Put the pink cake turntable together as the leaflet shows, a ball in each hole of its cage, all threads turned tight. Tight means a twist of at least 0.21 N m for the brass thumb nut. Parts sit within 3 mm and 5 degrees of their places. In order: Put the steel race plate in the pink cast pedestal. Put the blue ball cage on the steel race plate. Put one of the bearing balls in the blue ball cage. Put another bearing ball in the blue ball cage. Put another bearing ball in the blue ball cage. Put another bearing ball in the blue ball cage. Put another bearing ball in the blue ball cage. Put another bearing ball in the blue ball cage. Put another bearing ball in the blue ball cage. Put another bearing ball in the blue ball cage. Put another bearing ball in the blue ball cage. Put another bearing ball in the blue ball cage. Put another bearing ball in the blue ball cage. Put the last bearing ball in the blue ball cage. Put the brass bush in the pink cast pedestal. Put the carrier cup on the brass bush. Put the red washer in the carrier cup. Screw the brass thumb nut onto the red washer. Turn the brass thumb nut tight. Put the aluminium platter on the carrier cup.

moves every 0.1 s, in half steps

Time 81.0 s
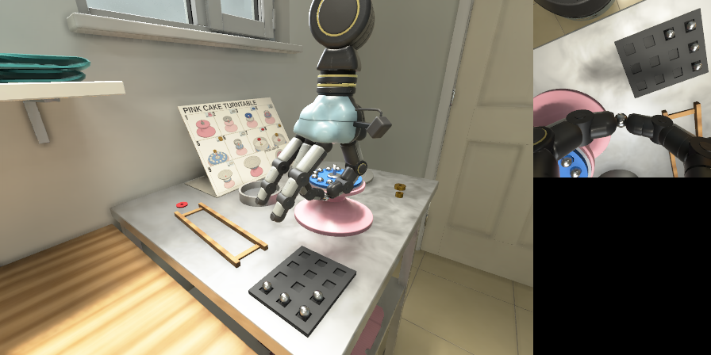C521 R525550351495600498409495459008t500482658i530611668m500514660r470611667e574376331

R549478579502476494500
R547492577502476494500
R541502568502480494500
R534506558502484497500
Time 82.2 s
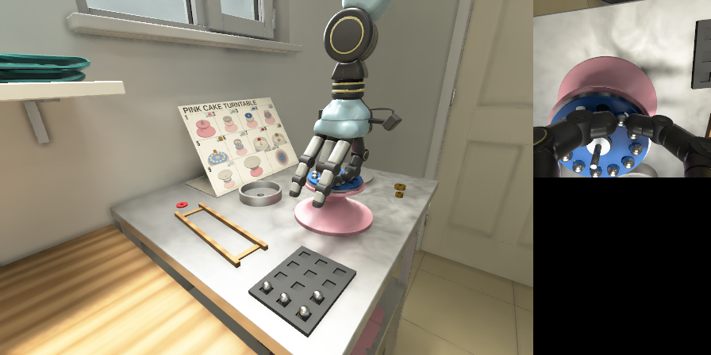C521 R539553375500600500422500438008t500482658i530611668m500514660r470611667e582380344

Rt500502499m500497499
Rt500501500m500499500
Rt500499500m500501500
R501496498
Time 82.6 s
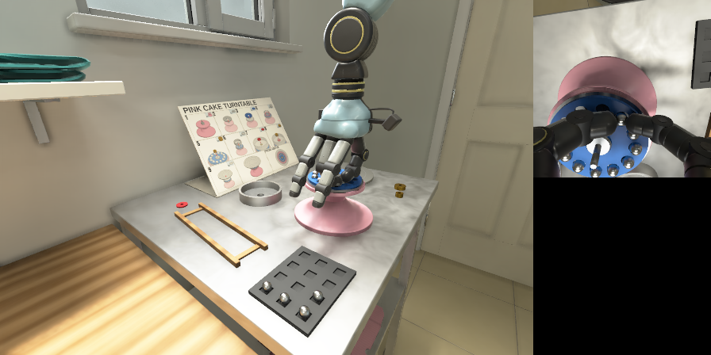C521 R539553374500600500422500438009t500482658i530611668m500514661r470611667e582380344

R498480493t500498500m500502500
R493468480499504502500t500497500i500505497m500504500r500504497
R480472450498510503500t500496500i500509494m500506500r500509494
R467484420498514503500i500510492r500510493
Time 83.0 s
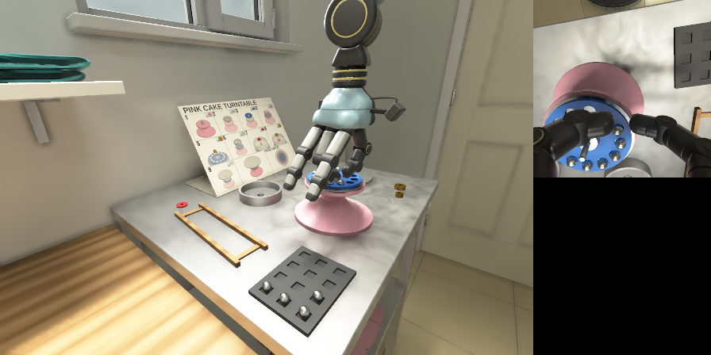C521 R536547367498600500419498442016t500479658i530617663m500519661r470618663e584376340

R457498403498516503500i500508494r500508494
R458510399496518505500i500505495r500505496
R461524401496518505500i500504497
R462536407496518505500
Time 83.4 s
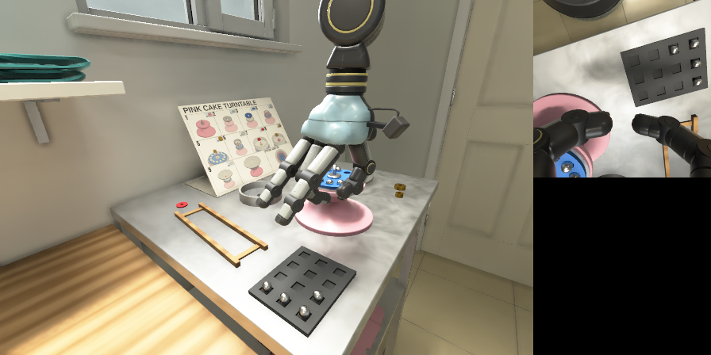C521 R528550348496600499413495452019t500478658i530623658m500521661r470624658e574375330

R463546410496516505500
R467552418496514505500r500501499
R471554426496512505500
R473552435498512506500
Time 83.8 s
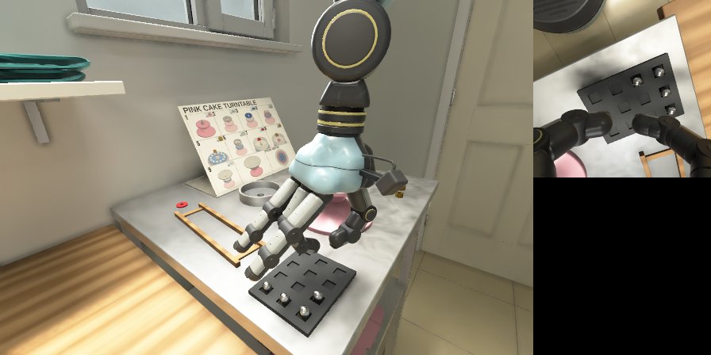C521 R519562328492600497407491464020t500477658i530625657m500521661r470623658e559381324

R478548449499510504500r500502498
R483546460499506502500
R490544477499504502500
R498540493
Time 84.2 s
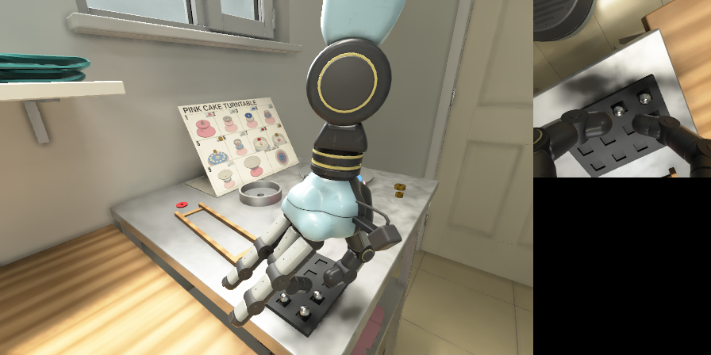C521 R516572321491600497406490468020t500477658i530625657m500521661r470623659e548389320

R503532500
R501522498
R500510500
R500502500
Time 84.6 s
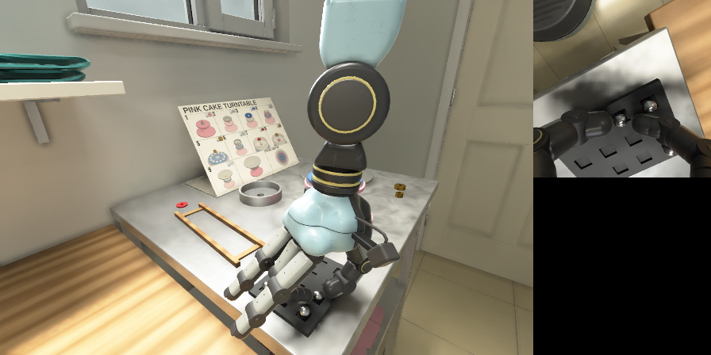C521 R516576321490599497406490468020t500477658i530625657m500521661r470623659e544393322

hold
hold
Rt500502500m500497500r500502498
Rt500505500m500494500
hold
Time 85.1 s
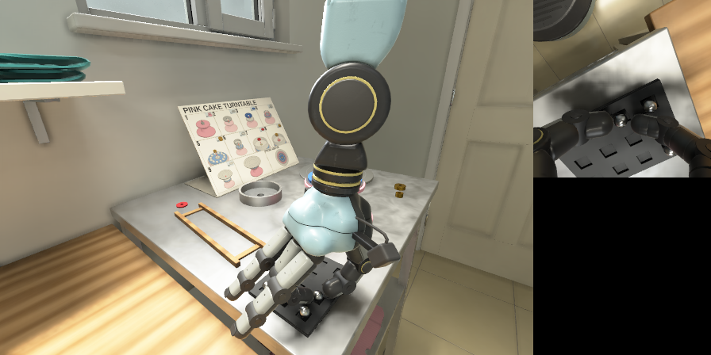C521 R516576321490599497406490468016t500479658i530625657m500518661r470622659e544393321

Rt500504500m500494499
Rt500504500m500494499
Rt500499500m500499500
Rt500500498i500498501m500497498r500501499
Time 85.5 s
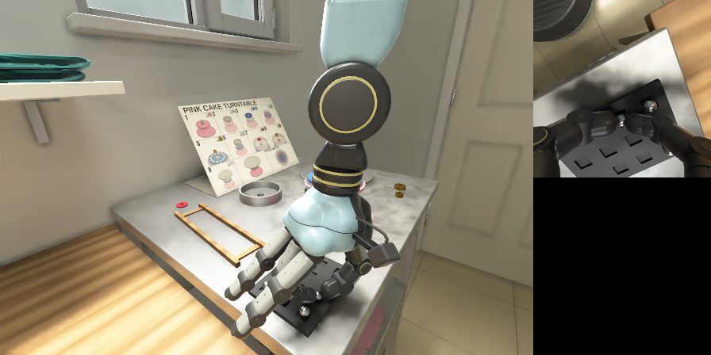C521 R516576320490599497406490468008t500482659i530625657m500514661r470622659e544393321

Rt500500498i500496504r500498501
Rt500502499i500494505m500496499r500497502
Ri500492506m500497499r500498502
R502496501r500501500
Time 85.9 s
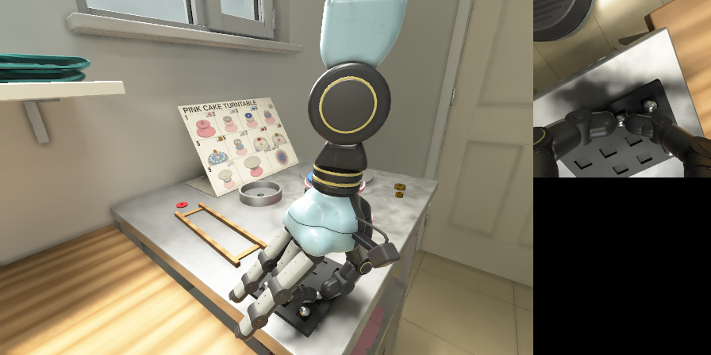C521 R516576320490599497406490468008t500481658i530618662m500513660r470615665e544393322

R502482504500498500500i500494504
R507464510500494500500i500496503r500501499
R525450534501484498500r500498501
R544444558502472497500i500498502r500496503
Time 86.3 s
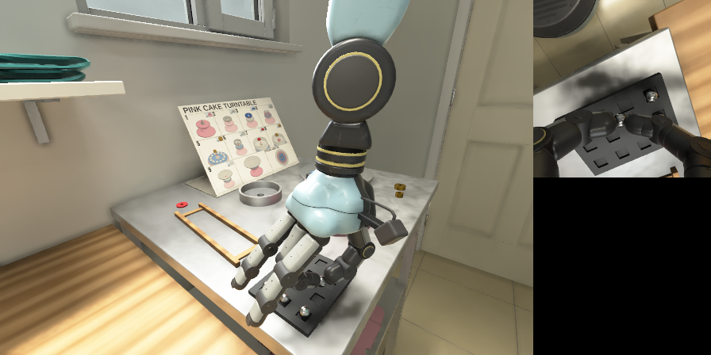C521 R519569324491600497408490462008t500481658i530612667m500513660r470616664e551387323

R554444575501466496500
R557446577501464496500i500499501r500496503e590460547
R557448580504462495500e584464535
R556450579504462495500r500499500e582468531
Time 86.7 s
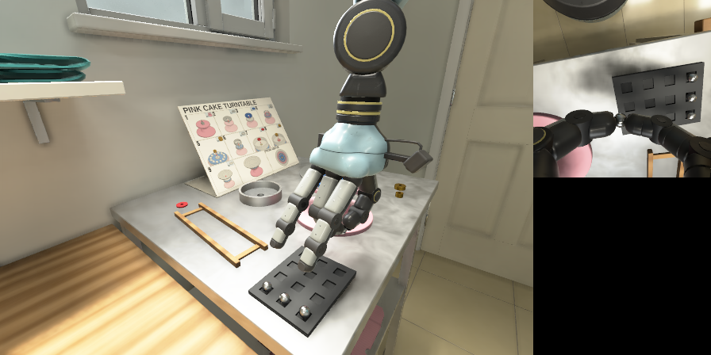C521 R531557340494600497422493438008t500481658i530611668m500513660r470612667e570378332

R552454581504462495500e580476533
R548460586504462495500i500501499r500499500e576482532
R541468586504464495500e564490531
R531476583502466497500e552500534
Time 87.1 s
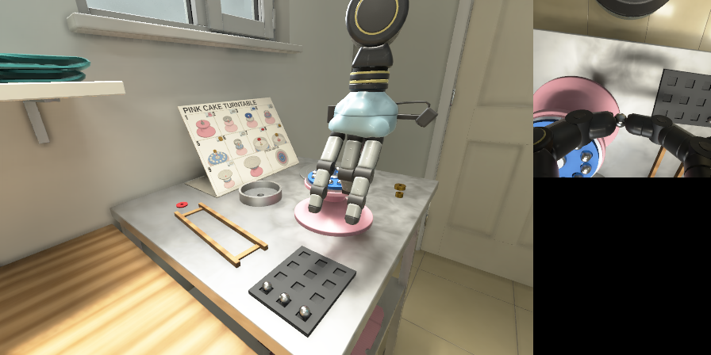C521 R542548358498600498443497418008t500481658i530611668m500513660r470610668e587374339

R519488579502470497500i500499500e536508535
R511502573504474498500
R505514556504480498500
R503522540503486500500
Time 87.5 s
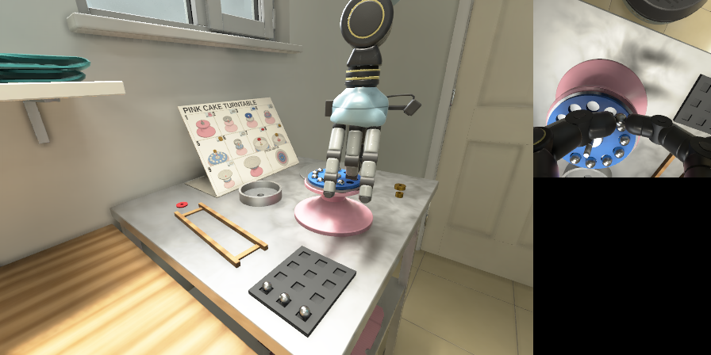C521 R545548374500600499461499408008t500481658i530610668m500513660r470610668e593377347

R500526520
R501522506501498498500
R501512498
hold
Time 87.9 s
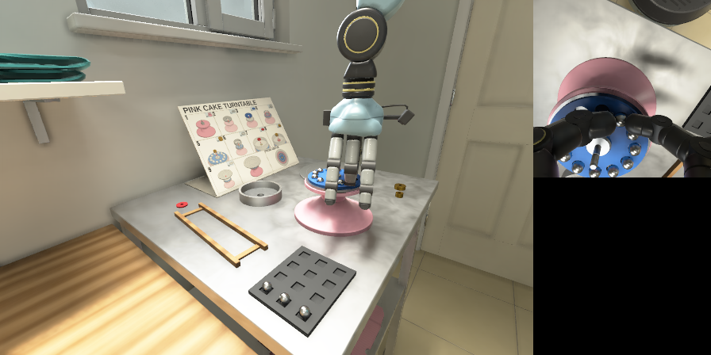C521 R545553376500600500464500407008t500481658i530610668m500513660r470610668e591380350

hold
hold
Rm500498499
Rt500501500m500499500
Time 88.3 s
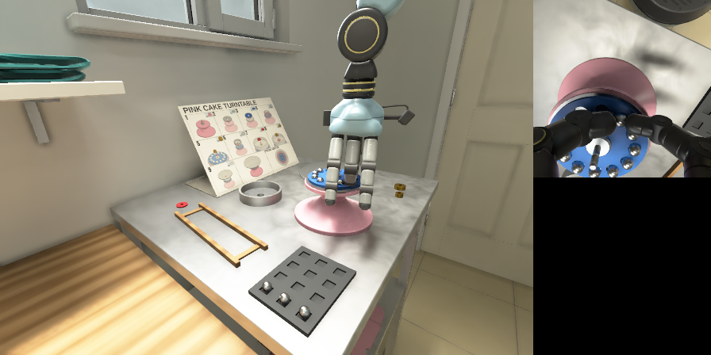C521 R545553376500600500464500407008t500482658i530610668m500513660r470610668e591380350

Rt500499500m500501500
R498496499
R496480495t500498500m500501500
R493466482t500496500i500506496m500505500r500506496
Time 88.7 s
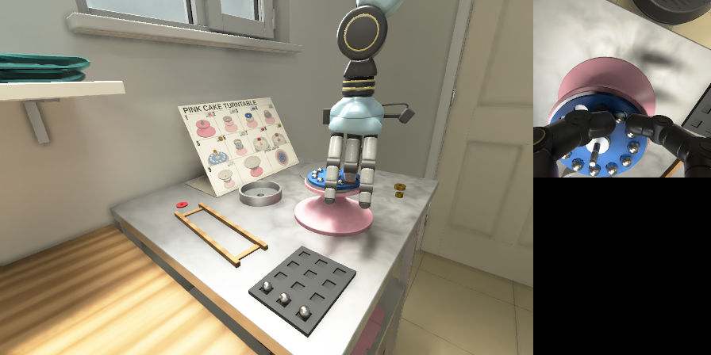C521 R544551376500600500464500407010t500481658i530610668m500514660r470610668e592379349

R481472451t500496500i500510493m500506500r500510493
R463486422t500498500i500510493r500511492
R449504412i500508494r500508493
R440516413i500505496r500505496
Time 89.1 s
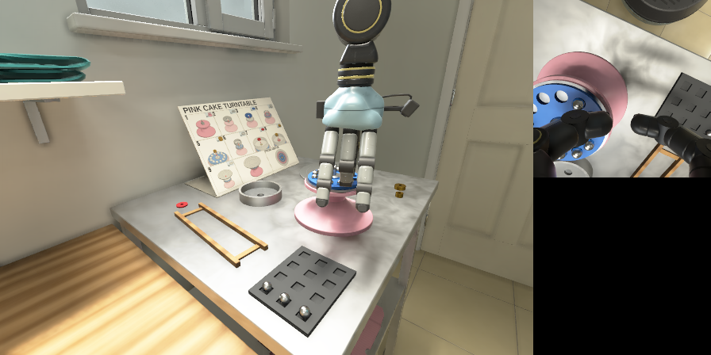C521 R537548361500600500464500407018t500478658i530621660m500520660r470621660e586375340

R434526421499500502500i500503497r500503497
R427532428i500502498r500502498
R426536432
R423538435
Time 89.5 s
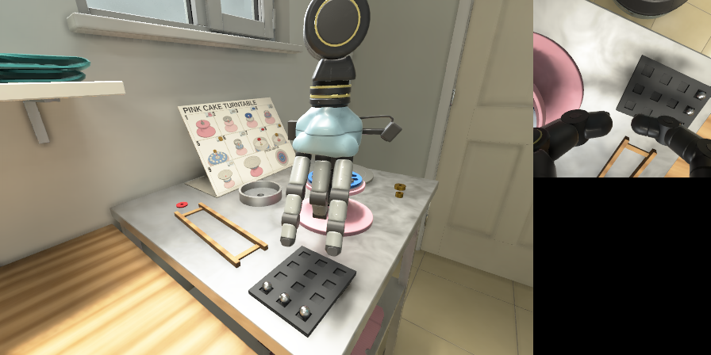C521 R522554345500600500464500407019t500478658i530624657m500520660r470624657e570380334

R424540438r500501500
R426540442
R432536447
R440536453
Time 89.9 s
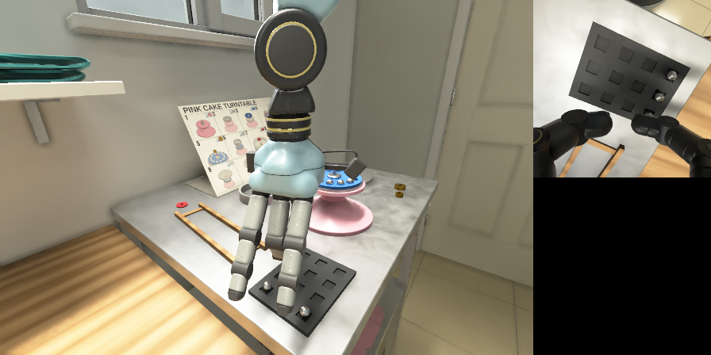C521 R505563333500600500464500407019t500478658i530624657m500520660r470625656e554388328

R452536461
R461536468
R479538482
R495538494
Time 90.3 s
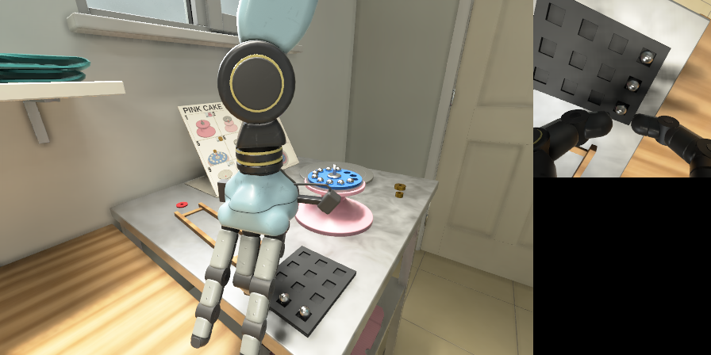C521 R497572326500600500464500407019t500478658i530624657m500520660r470625657e544396324

R499530502
R500522503
R500510500
hold
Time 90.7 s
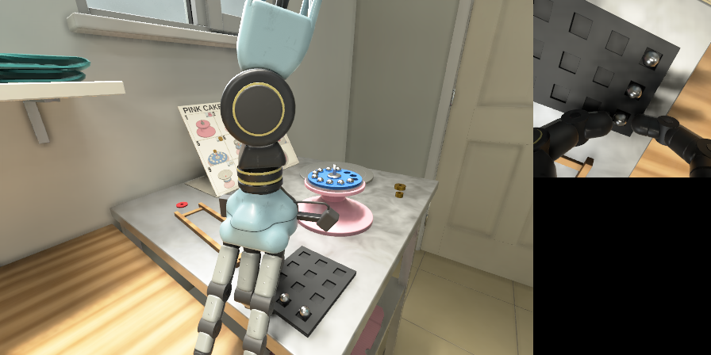C521 R497577326500600500464500407019t500478658i530624657m500520660r470625657e540400325

hold
hold
Rt500502500m500498500
Rt500505500m500494500
Rt500505500
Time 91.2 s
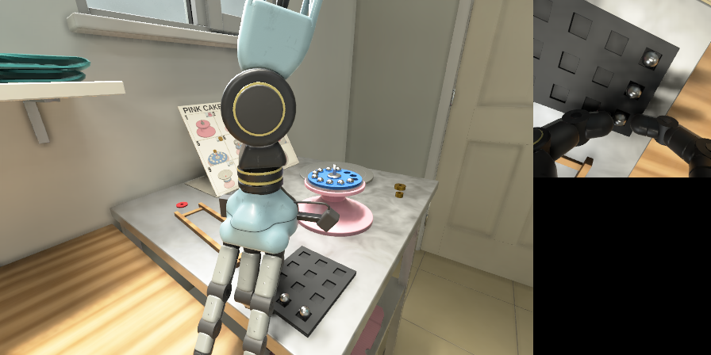C521 R497576326500600500464500407015t500479658i530624657m500518661r470625657e540400324

Rt500505500m500494500
Rt500504500m500494500
Rt500499499m500498499
Rt500500498i500496503m500497497r500497502
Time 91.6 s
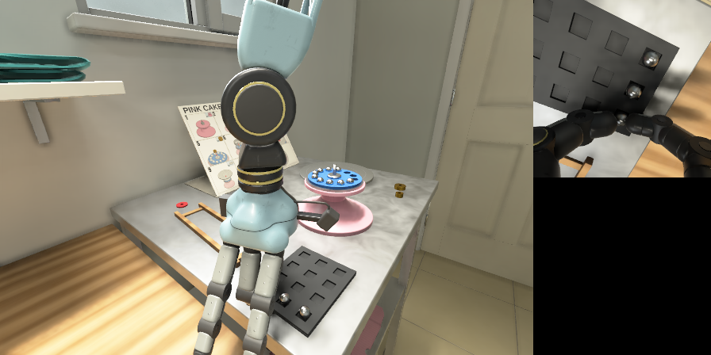C521 R497576326500600500464500407008t500482659i530624657m500514661r470625657e541399324

Ri500493506r500495504
R502498501t500503499m500496499r500495505
R505482504i500494505r500492506
R510464510500498500500i500493505r500492506
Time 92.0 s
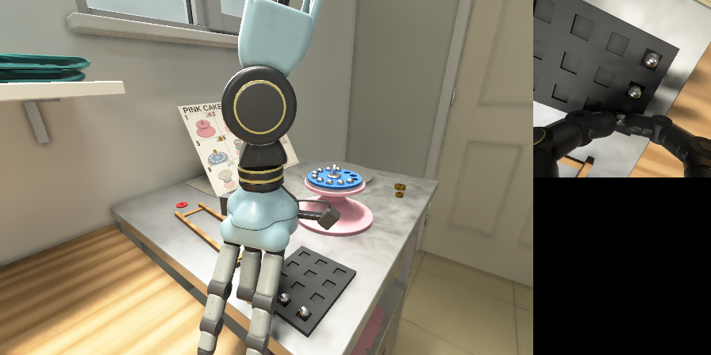C521 R497575326500600500464500407008t500482658i530617663m500513661r470618662e542398325

R529450532500490500500
R552448554500484500500i500496503m500496498r500496503
R566450569500482500500e577456545
R571452575500482500500e581460545
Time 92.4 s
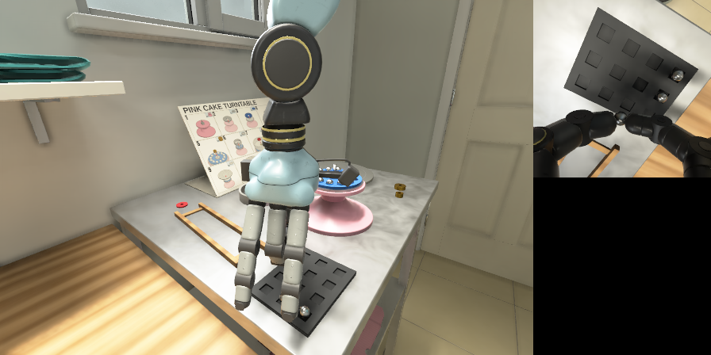C521 R507564336499600500474500403008t500482658i530612667m500513661r470612667e555389331

R569452574498480499500
R571454575500480497500
R569456574501480498500
R567456570500482500500e579470521
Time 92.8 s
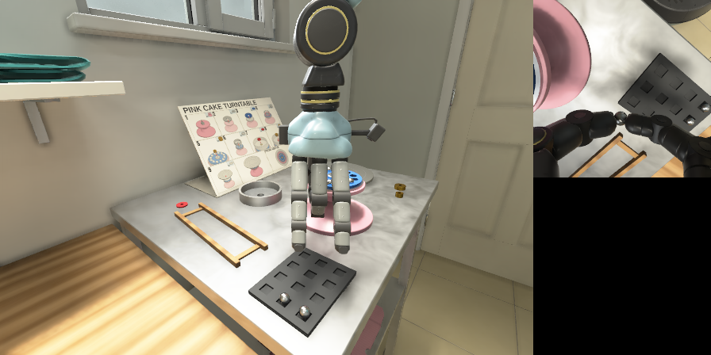C521 R522554353500600501489501401008t500482658i530611668m500513661r470611667e574381341

R568456573498482499500e566468505
R569456574498480499500e561468495
R569460574500480500500e565474503
R569468571501480498500
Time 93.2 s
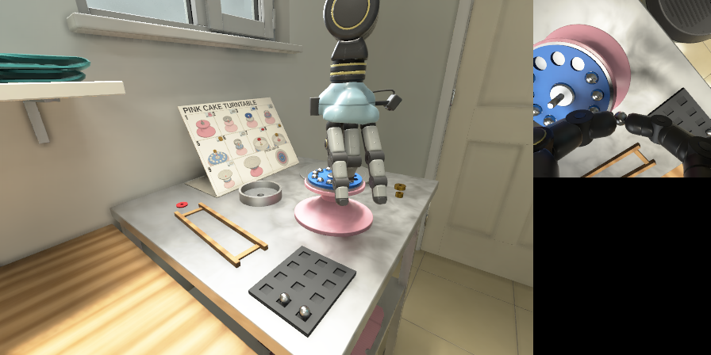C521 R537544368499600500504500400008t500482658i530611668m500513661r470611667e590375341

R561490565501484498500
R549514554500486500500
R530534533
R515544516501496498500
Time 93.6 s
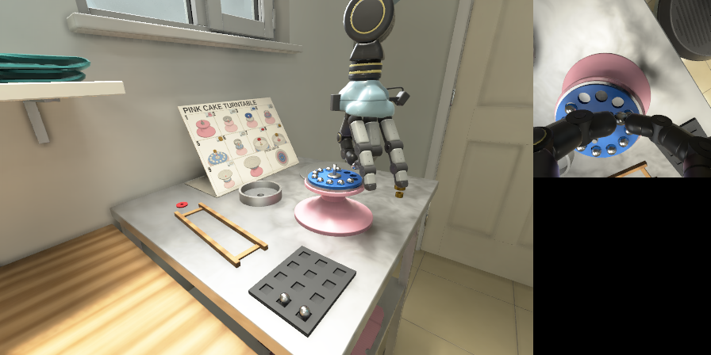C521 R548546380499600500515500401008t500482658i530611668m500513661r470611667e598377349

R504540505501498498500
R499528502
R500514500
hold
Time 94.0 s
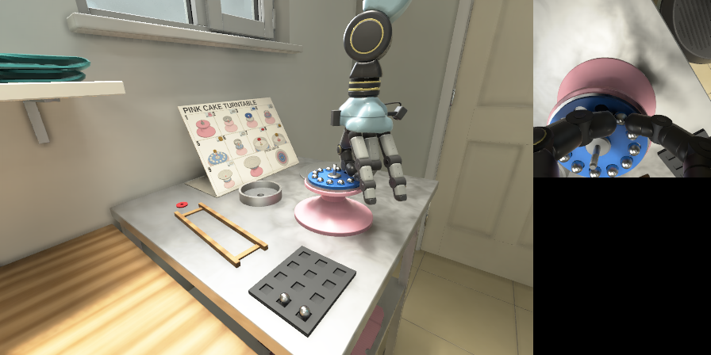C521 R549553381500600500516500401008t500482658i530611668m500513661r470611667e595381352

hold
hold
hold
Rt500502499i500499500m500497498r500499500
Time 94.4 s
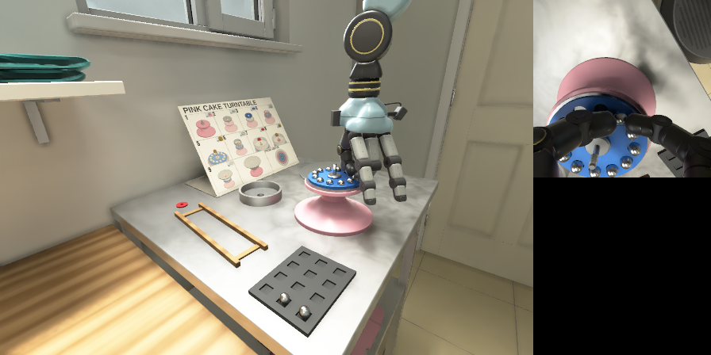C521 R549553381500600500515500401008t500482658i530611668m500513661r470611667e594381352

R500498500500502500500t500501499m500499499
Rt500499500i500501500m500501500r500501500
R500496500r500501500
R499482494t500498500m500501500
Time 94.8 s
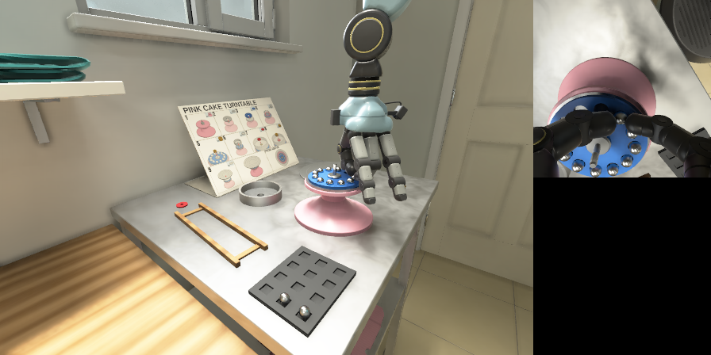C521 R549552380500600500515500401009t500481658i530613667m500514661r470612667e595380352

R499468482500498500500t500496500i500504496m500505500r500505496
R498472449t500495500i500508493m500506500r500509493
R495484416t500497500i500510492r500511492
R486498402i500511491m500503499r500508493
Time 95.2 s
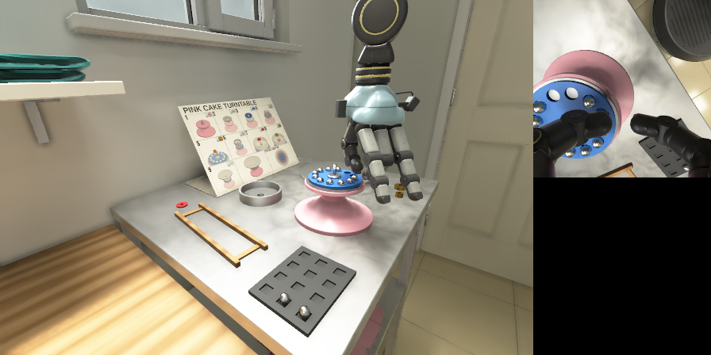C521 R548547367500600500515500401019t500477658i530617664m500519661r470621661e595375344

R474508401i500508494r500505496
R459518407i500505496
R445524417t500501500i500503497
R435530424
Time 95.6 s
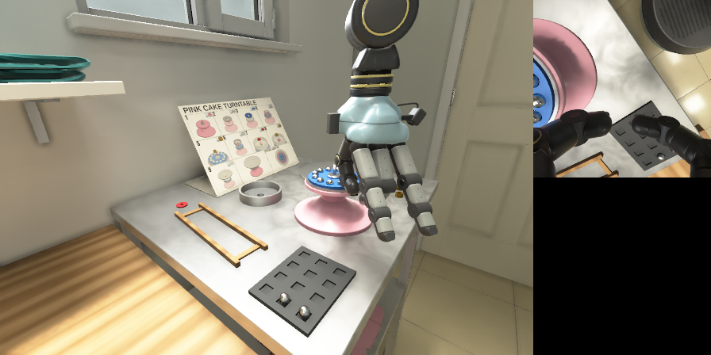C521 R538551348500600500515500401019t500477658i530623659m500520660r470624657e582374335

R430532430i500502498e416524465
R427534433r500500499
R423536435
R425536439r500501498
